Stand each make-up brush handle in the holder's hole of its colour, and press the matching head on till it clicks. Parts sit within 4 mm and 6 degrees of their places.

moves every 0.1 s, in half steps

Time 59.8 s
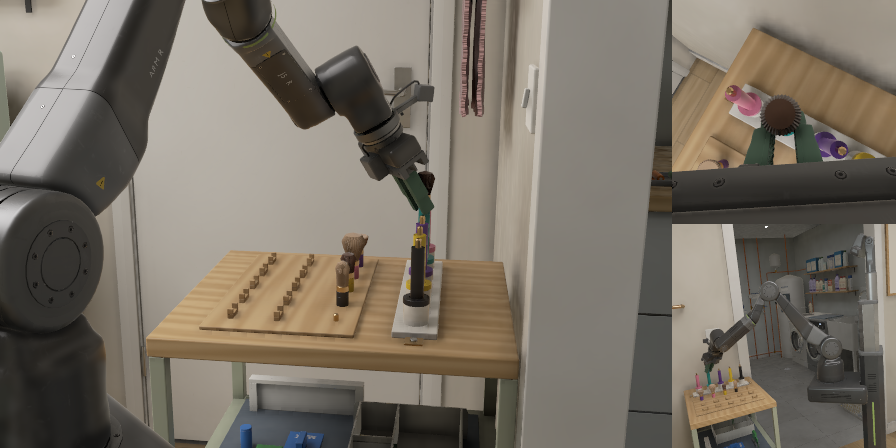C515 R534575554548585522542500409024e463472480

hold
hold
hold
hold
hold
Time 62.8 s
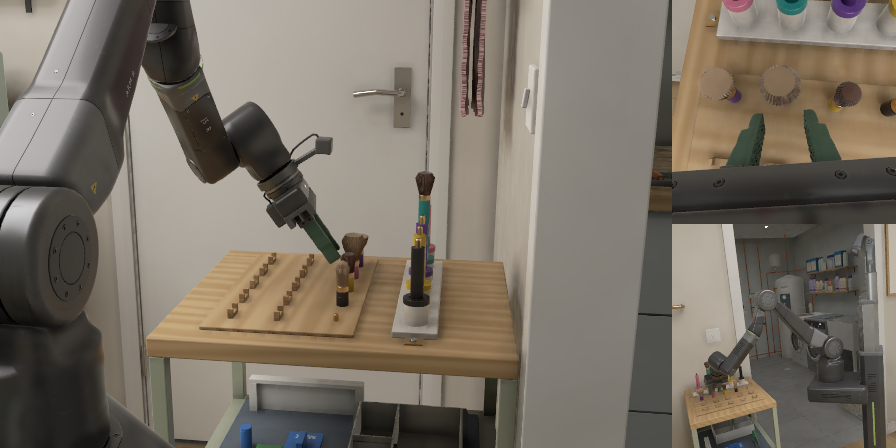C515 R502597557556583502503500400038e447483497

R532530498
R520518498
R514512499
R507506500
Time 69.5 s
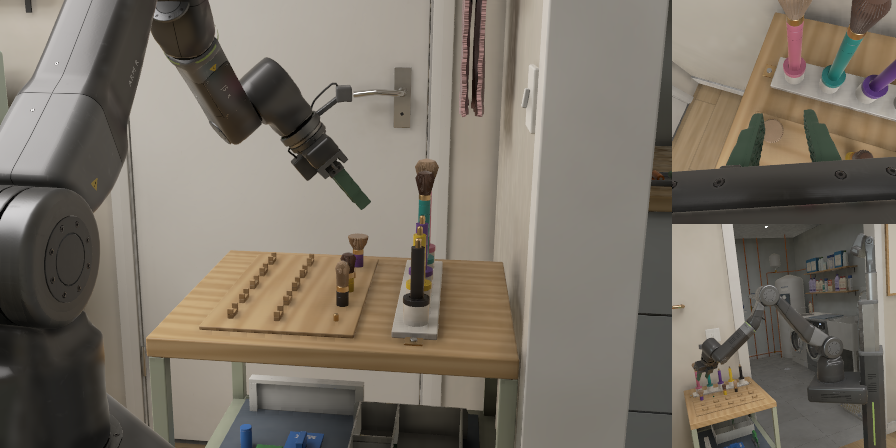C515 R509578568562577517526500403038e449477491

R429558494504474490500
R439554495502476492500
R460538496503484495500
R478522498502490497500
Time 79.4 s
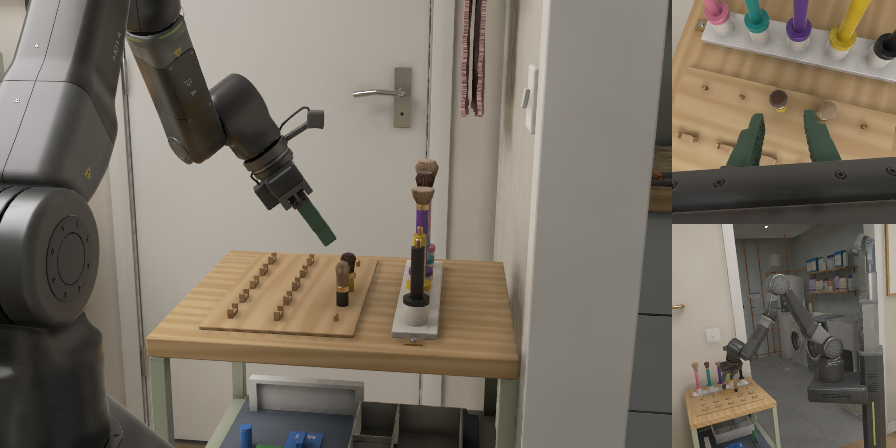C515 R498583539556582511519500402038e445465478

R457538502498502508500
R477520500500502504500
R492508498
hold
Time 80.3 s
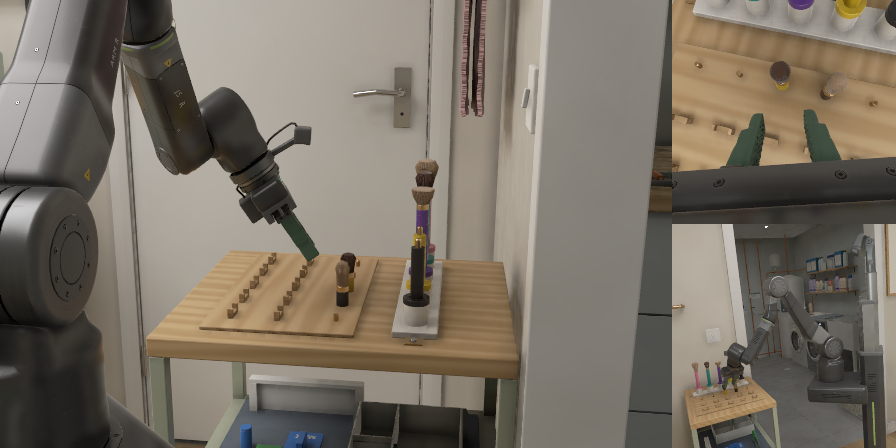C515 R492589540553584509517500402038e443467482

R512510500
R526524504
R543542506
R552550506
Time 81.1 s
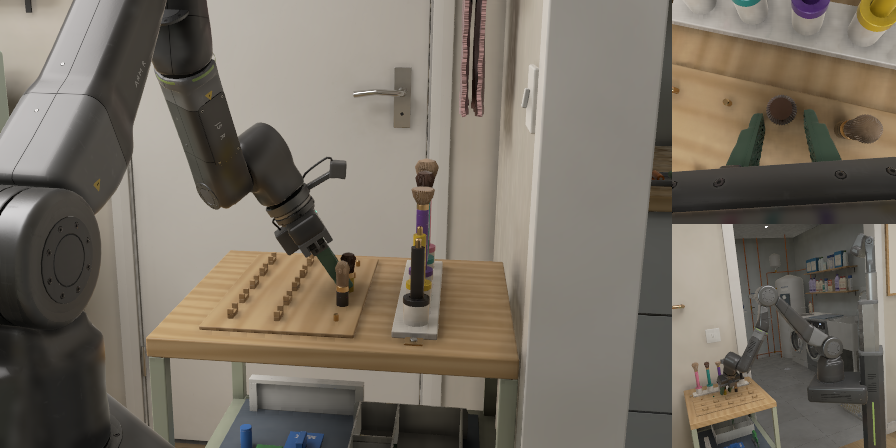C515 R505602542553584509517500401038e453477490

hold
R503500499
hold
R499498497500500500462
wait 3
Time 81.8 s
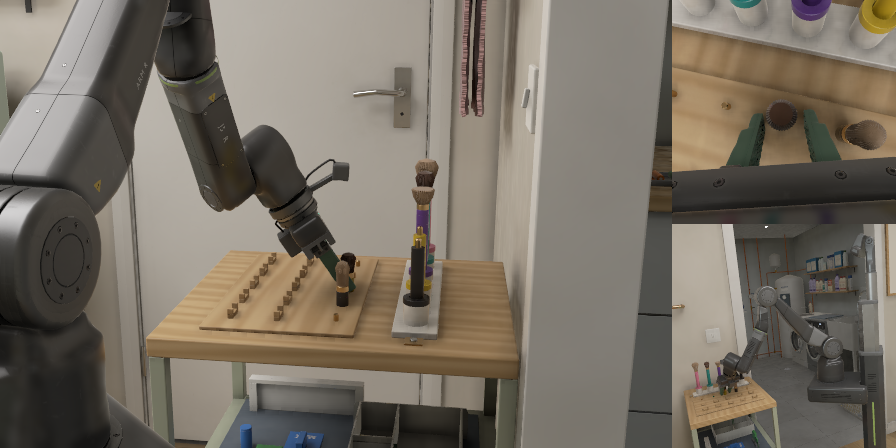C515 R505602542553584509517500401038e453478491

hold
hold
hold
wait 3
R499482497
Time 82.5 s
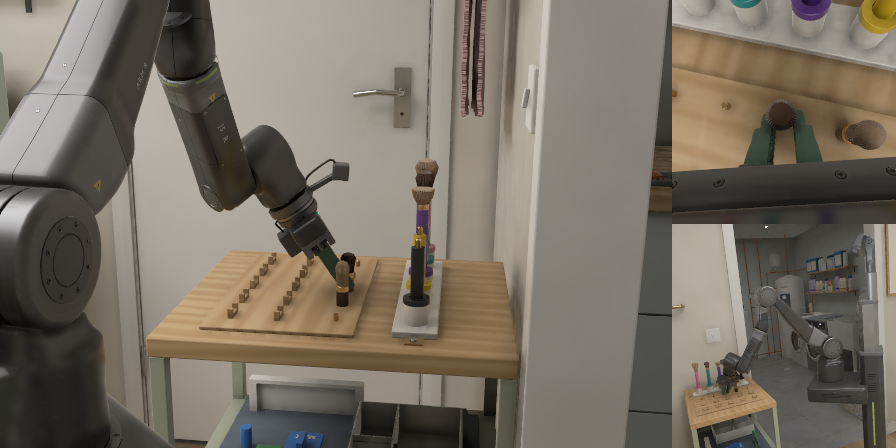C515 R505602542553584509517500401016e453478491

R501462498
R502434497
R505412491
R514402478
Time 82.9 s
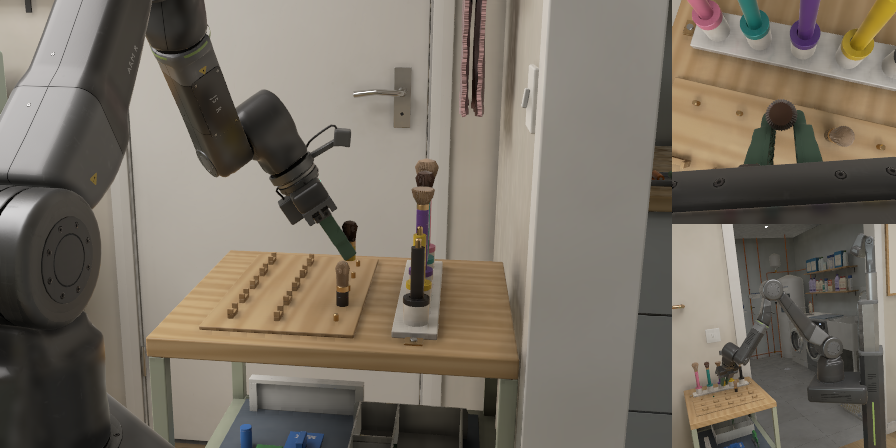C515 R506587541553584509517500402016e451470483

R528406463
R544422445
R553438434500500500500
R556454431
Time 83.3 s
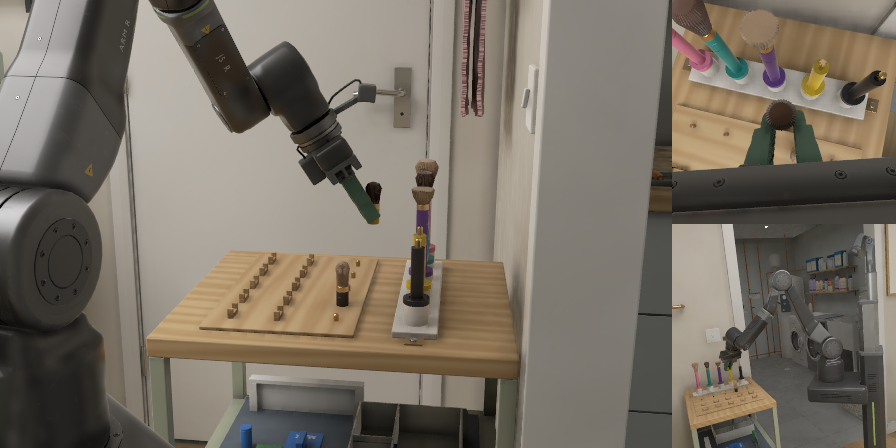C515 R515572530553585510518500402016e451460469

R551464437
R535476455
R519486474
R507494488
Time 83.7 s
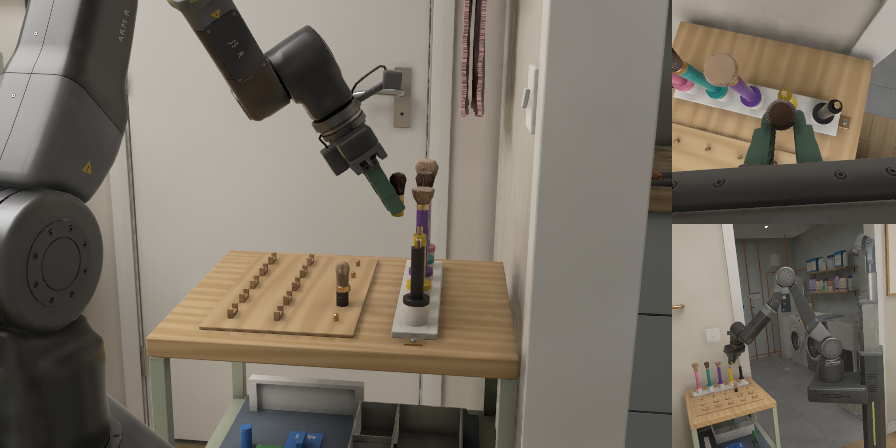C515 R522568522553584509518500402016e454457461

hold
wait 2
R518500502
R535504505
R539514505
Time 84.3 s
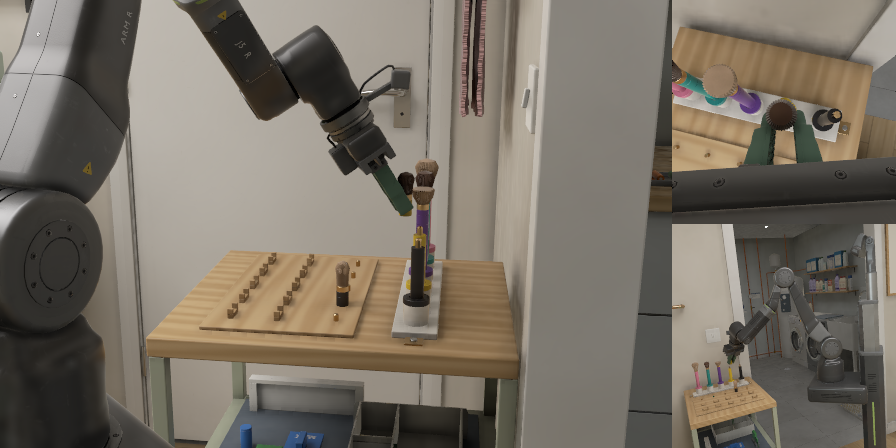C515 R526568522553584509517500402016e456457462

R528520503
R516520501
R506520499
R499520497
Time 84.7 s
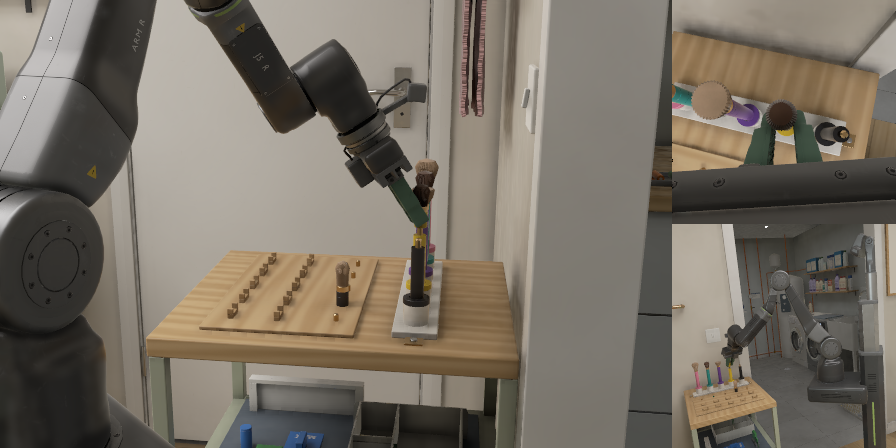C515 R530573523553584509517500402016e459460465

R499522497
R501522498501500503500
R501522498
hold
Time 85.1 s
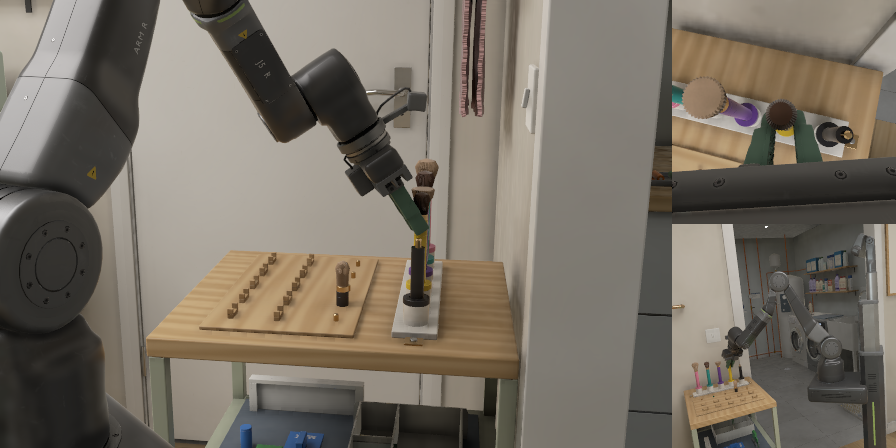C515 R530575523553584510517500402016e460461467

hold
hold
R500508500
R498500499499500502521
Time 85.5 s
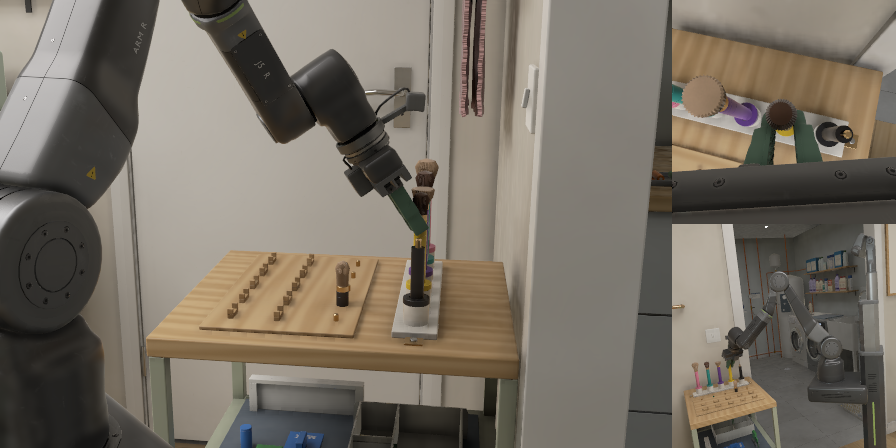C515 R530575523553584510517500402016e460461467

R498498499
hold
hold
hold
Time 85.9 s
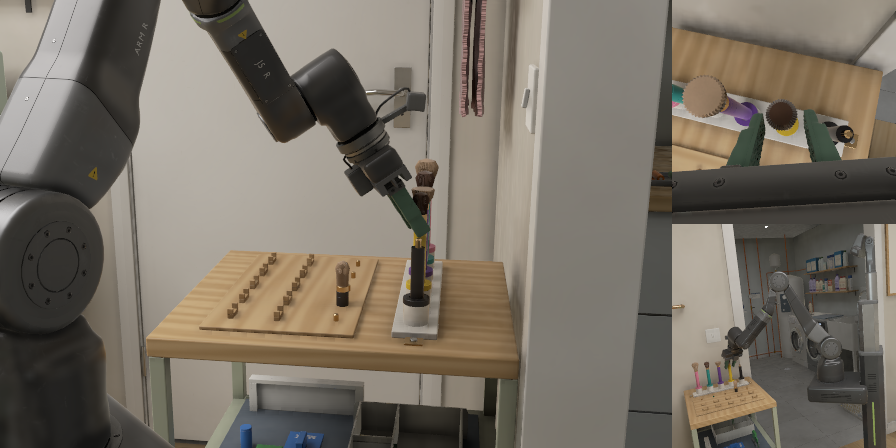C515 R530575523553584509517500402037e460461467

hold
hold
hold
hold
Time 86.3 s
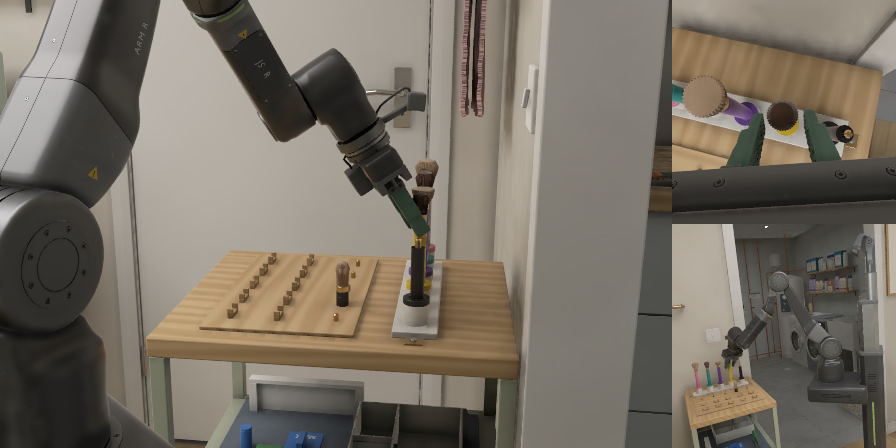C515 R530575523553585509517500402037e460461467

R486490496
R469482493
R441476492
R419480495500502500500
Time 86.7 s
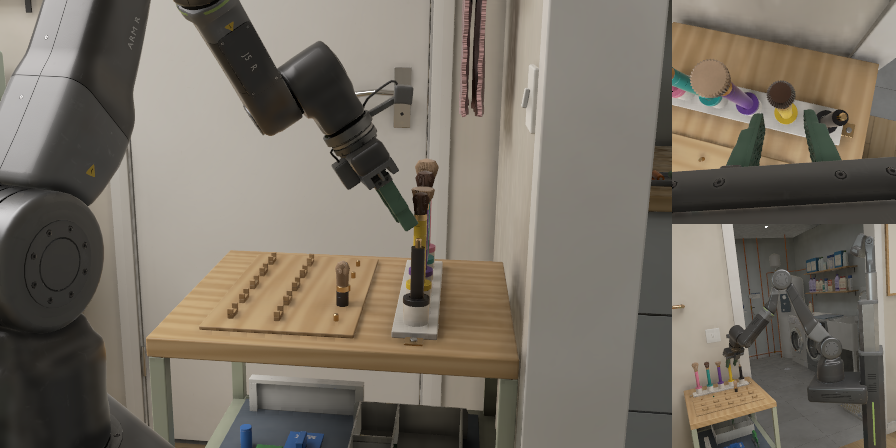C515 R524572522553584509517500402037e456458464

R406500501
R405524505500504500500
R409548507501504503500
R415560509501504503500
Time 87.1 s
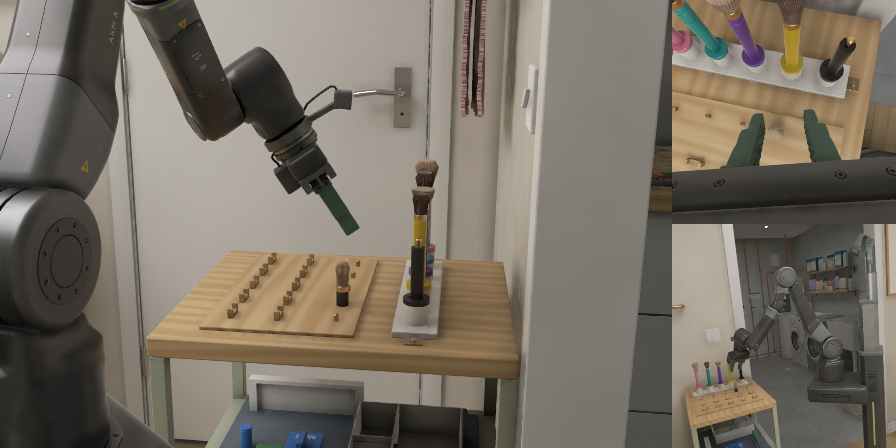C515 R504576523553584508515500401037e447458466

R426562506
R439556504499502502500
R458538503
R477520500
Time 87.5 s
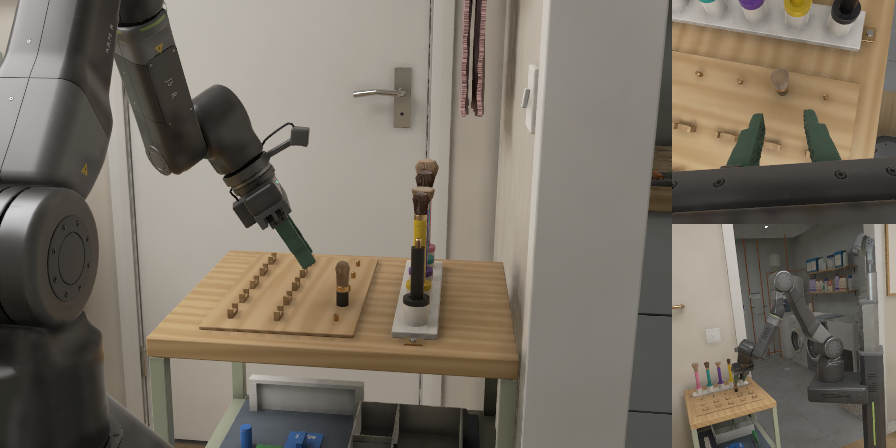C515 R491588525553585507513500401037e443462474

R491506499
hold
R501500498
hold
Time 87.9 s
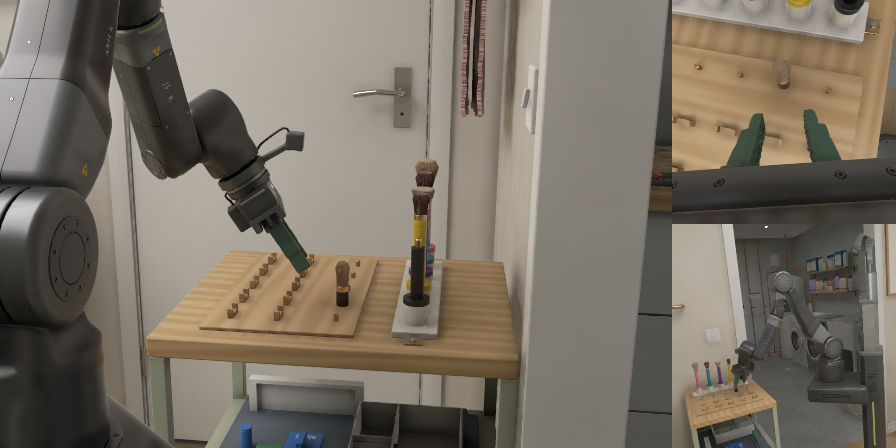C515 R489589525552585507513500401037e442463475

R502500497
R513510498
R526524500
R543542503
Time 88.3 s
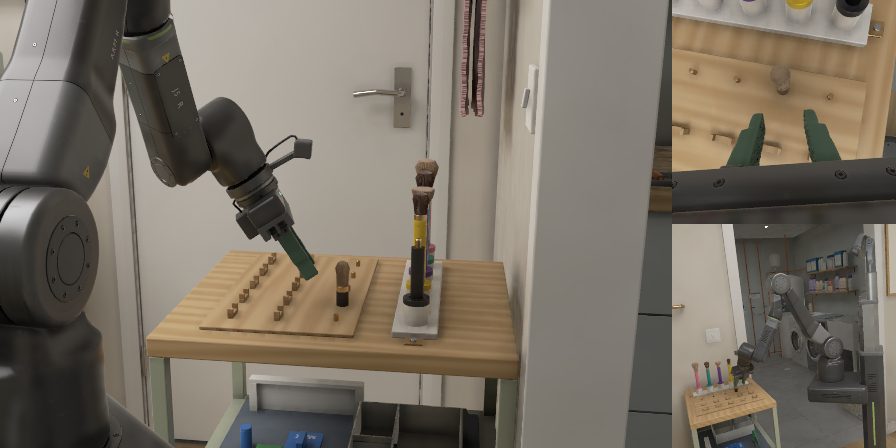C515 R493592525552585507514500401037e445464477

R551552505
R545544504
R531530503
R521518501
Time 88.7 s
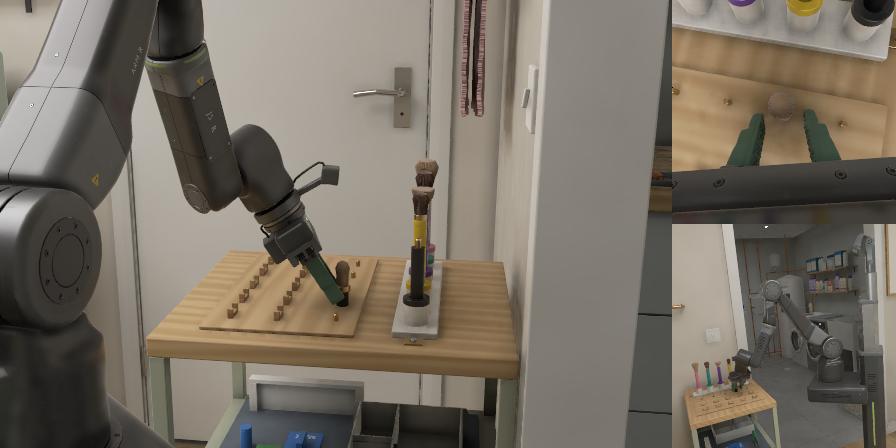C515 R502601527552585507513500401037e453471484

R514512499
R508504498
R501500498
hold
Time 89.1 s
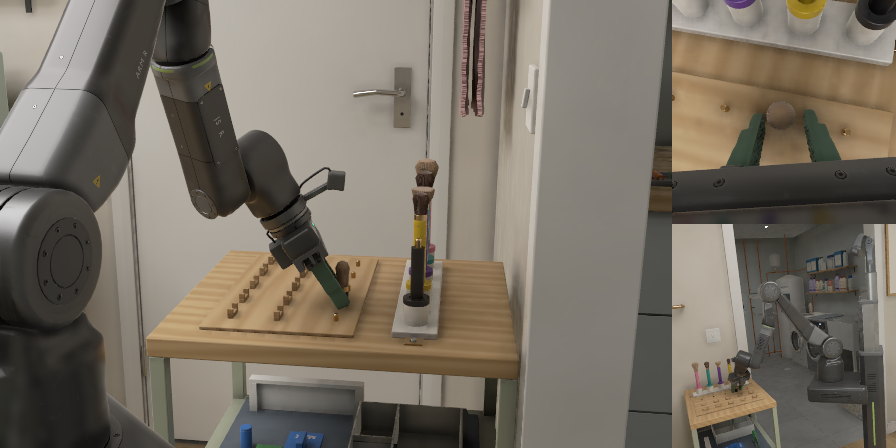C515 R503603527552585507513500401037e455472485

R499498497502500501462
hold
hold
hold
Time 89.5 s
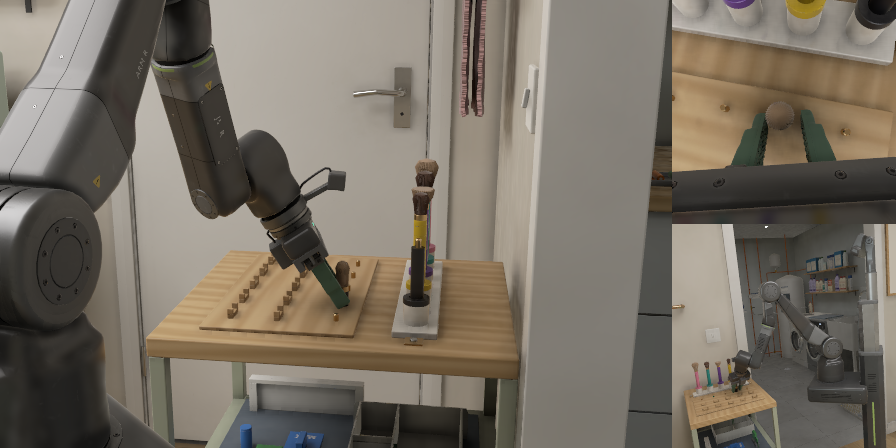C515 R503603527552585507513500401021e455472484

hold
hold
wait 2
R498482499
R499462497
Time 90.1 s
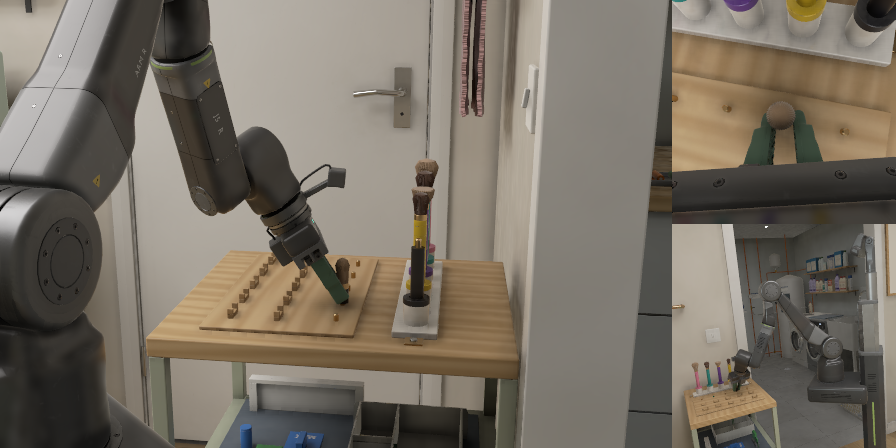C515 R503600527552585507513500401017e455472484

R500434496
R505412491
R515402479
R529408464
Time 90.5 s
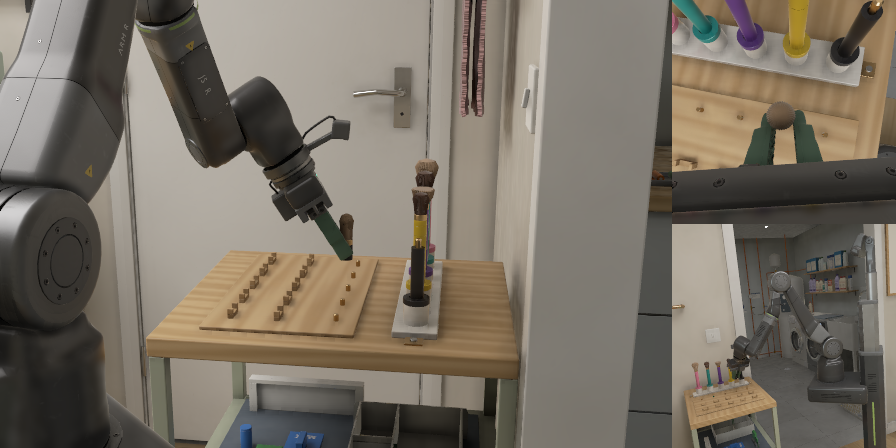C515 R505582524551585508514501401017e450462472

R544424447498502499500
R556438436
R558452432
R552462438
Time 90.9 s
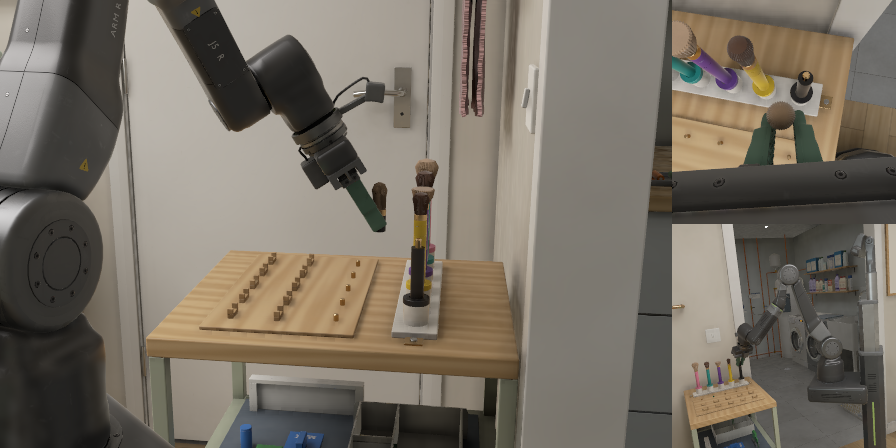C515 R517570511552585507513500401017e451454457

R536476457
R519488477
R506494490
R502498497
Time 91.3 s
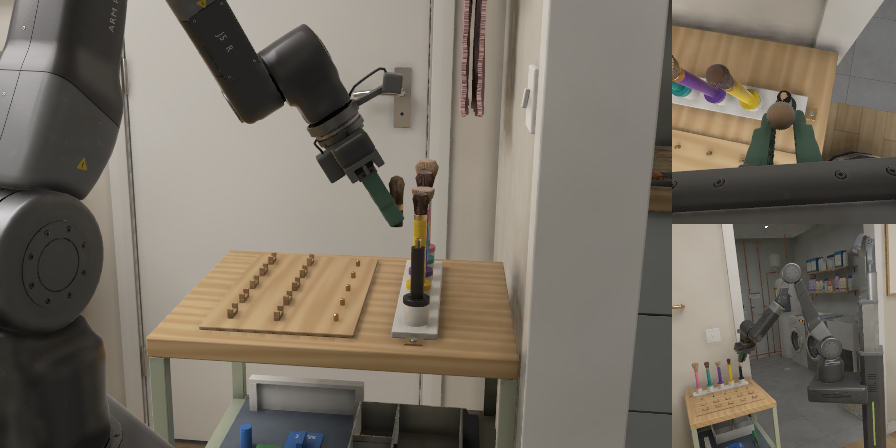C515 R521568507552585507513500401017e452452452

hold
hold
R516500501
R532504501
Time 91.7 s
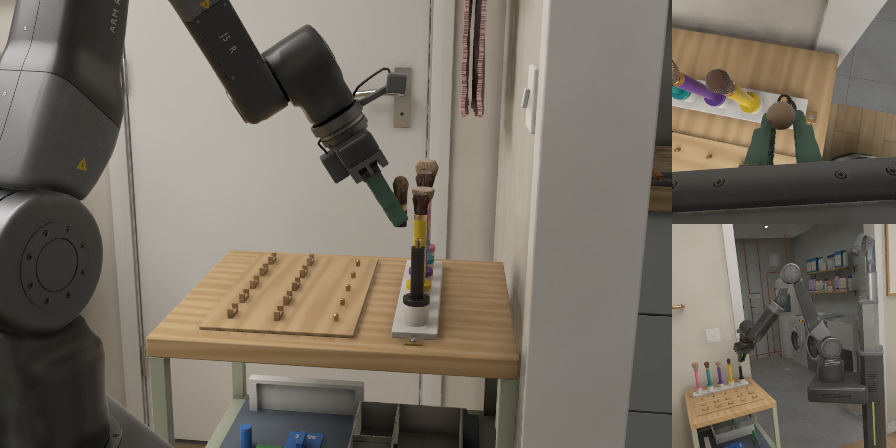C515 R522568507552585507513500401017e453453453

R536514503
R527522502
R514522499
R506518499
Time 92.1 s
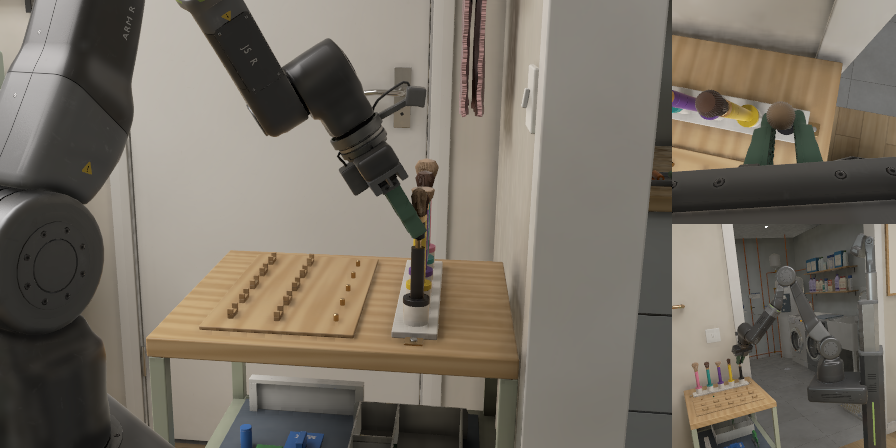C515 R528573508552585507513500401017e457455457

R501520498502500501500
R501522498
R499520497
R499520497499500502500
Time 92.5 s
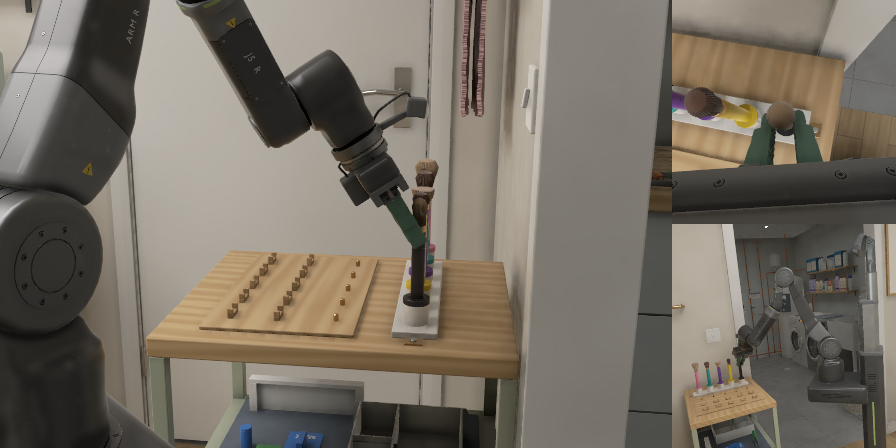C515 R528575507552585507513501401017e459457459

R501518498
hold
hold
R501508498
R498500499499500502521
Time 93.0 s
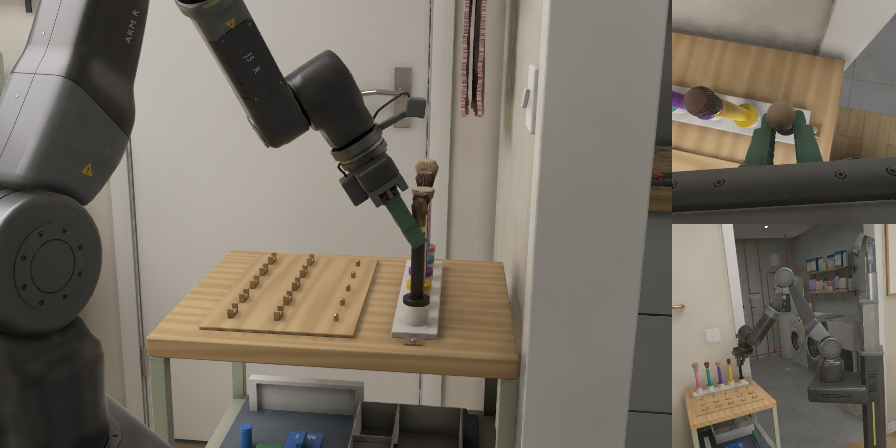C515 R528575508552585507513500401017e459457459

R498498499500500500500
hold
hold
hold
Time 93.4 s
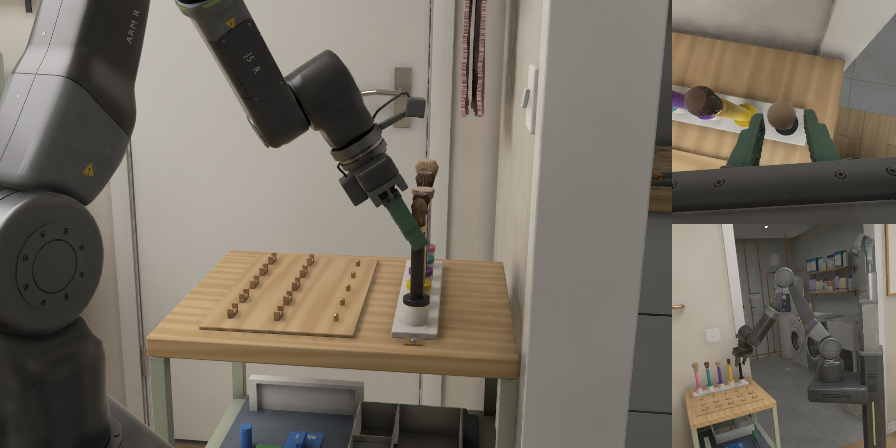C515 R528575508552585507513500401038e459457458

hold
hold
hold
hold
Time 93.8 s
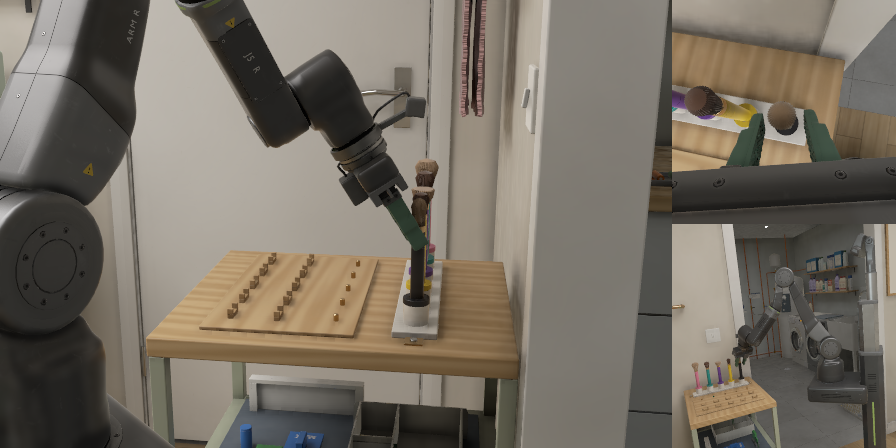C515 R528575508552585507513500401038e459457458

R484490495
R467480496
R446458507501500498500
R437438522500500496500
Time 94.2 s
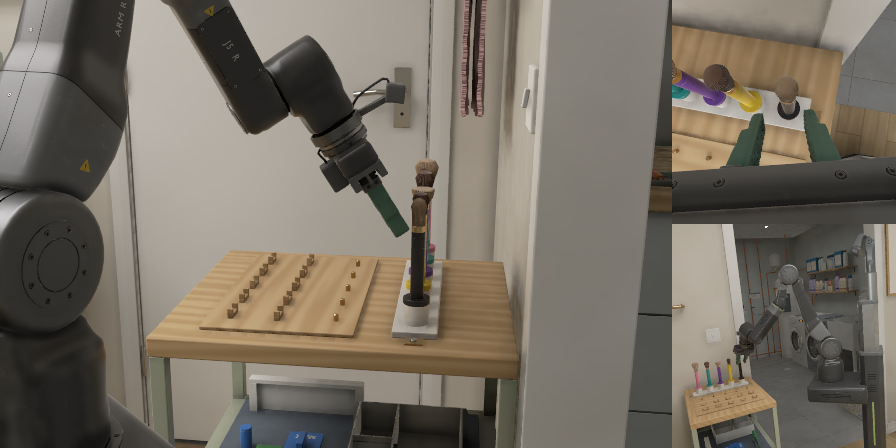C515 R520569509553585507513500401038e454454455

R444424541501500491500
R458418556502500489500
R468420563502500489500
R474430557501500491500
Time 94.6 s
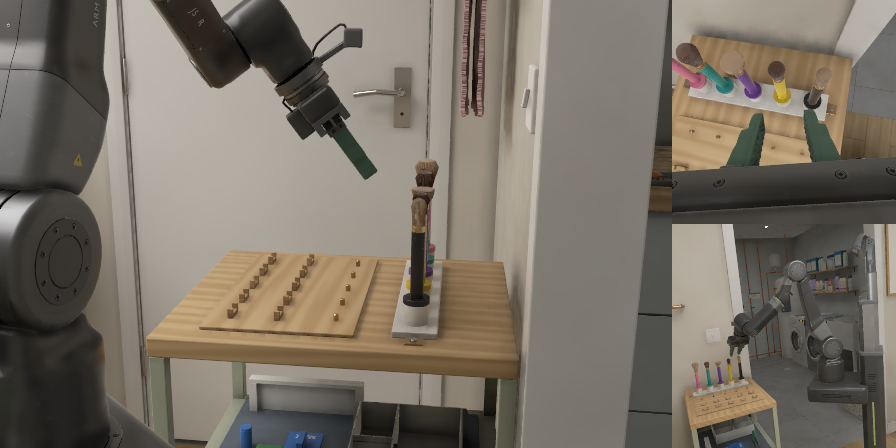C515 R511553520559580508513500401038e445451451

R483450539500500493500
R490472520
R496488507501500498500
hold
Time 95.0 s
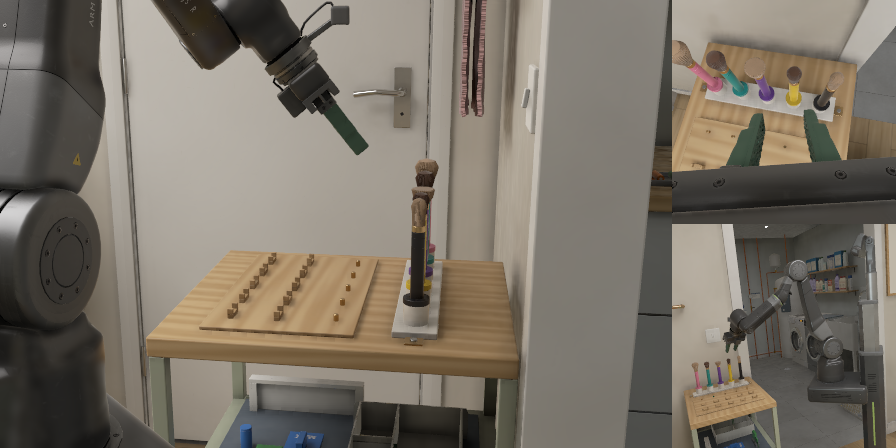C515 R509547525561579508513500401038e443451451

hold
hold
hold
hold
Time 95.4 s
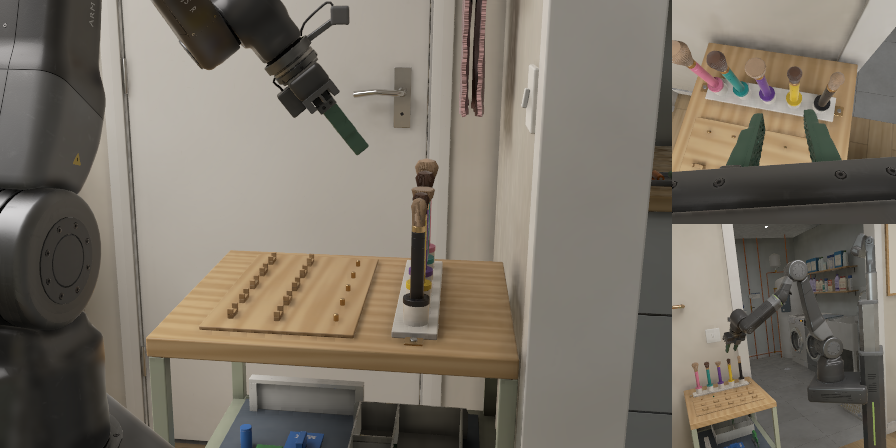C515 R509547525561579508513500401038e443451451

hold
hold
hold
hold
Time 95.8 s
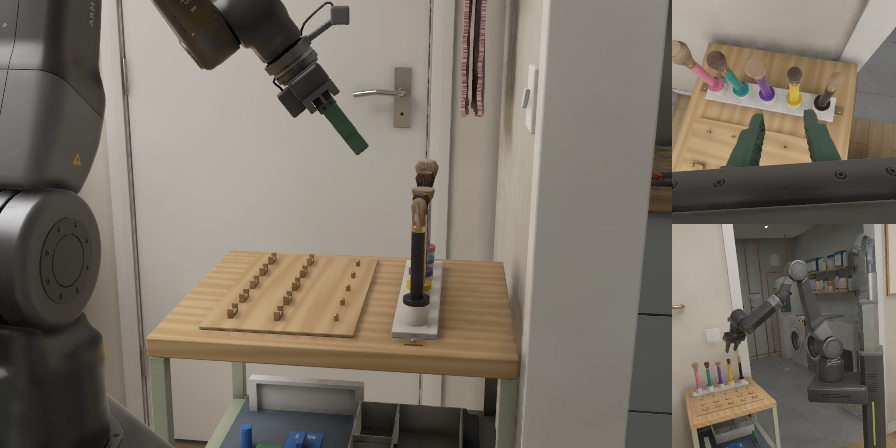C515 R509547525561579508513500401038e443451451

done
